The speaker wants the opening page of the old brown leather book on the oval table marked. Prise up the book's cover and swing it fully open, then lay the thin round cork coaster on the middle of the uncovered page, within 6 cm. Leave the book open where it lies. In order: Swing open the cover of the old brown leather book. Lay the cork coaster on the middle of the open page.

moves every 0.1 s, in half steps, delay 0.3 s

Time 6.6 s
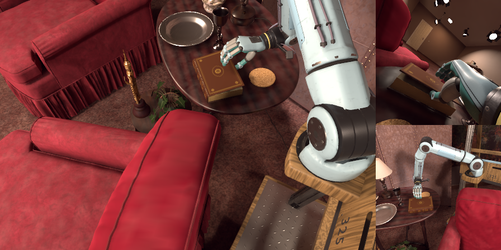C555 R527684447436575484427434482038t516522624i521574625m504576625r488573622l472575609e558579427

R443426482512500458500t499492501i500502500
R438430483512500456500t499491501m500501500
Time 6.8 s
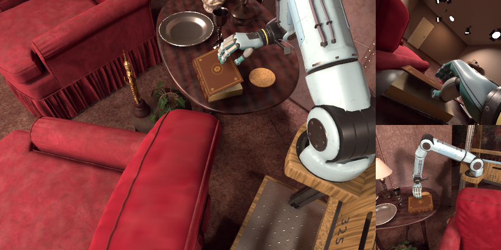C555 R523678446443581485422441480031t515526623i521571625m504574625r488571622l472573609e554573423

R432438482513500454500t500495500
R428446481511500453500
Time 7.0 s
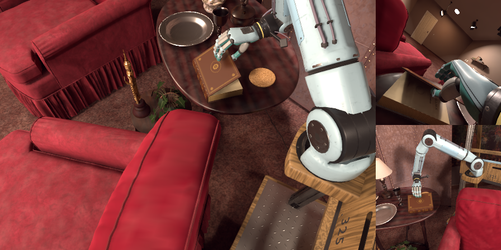C555 R519672444453588488415452479040t515519624i521574625m504574625r488574622l472576609e548563415

R425456478511500453500
R425464478513500454500t500501500
